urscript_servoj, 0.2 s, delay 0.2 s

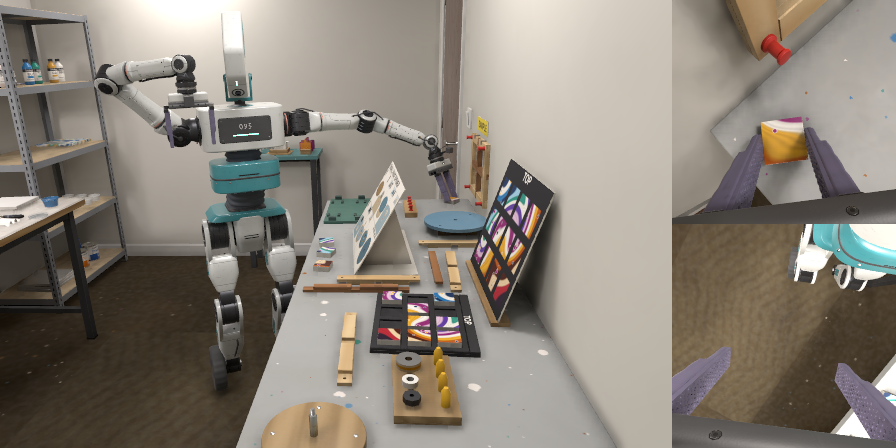R joints -19 133 58 115 -40 95 -123, 307 -212 368, 0 0 -100, 0 100 0, 128. L joints 102 97 -133 39 -48 49 -42, 243 861 25, 38 20 -90, 48 -88 1, 50. Torso joints 390. Base. Camera 2161 -347 633, -90 31 -31, 34 94 -4
servoj([-0.3380, 2.3272, 1.0143, 2.0103, -0.7039, 1.6632, -2.1436]) # right
rq_move(0) # right
servoj([1.7796, 1.6998, -2.3230, 0.6889, -0.8340, 0.8636, -0.7374]) # left
rq_move(155) # left
set_torso([0.390])
set_base([0.000, 0.000, 0.0000])

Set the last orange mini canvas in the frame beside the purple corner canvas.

servoj([1.6349, 1.8316, -1.8782, 0.9114, -1.2121, 0.9845, -0.5129]) # left
rq_move(167) # left
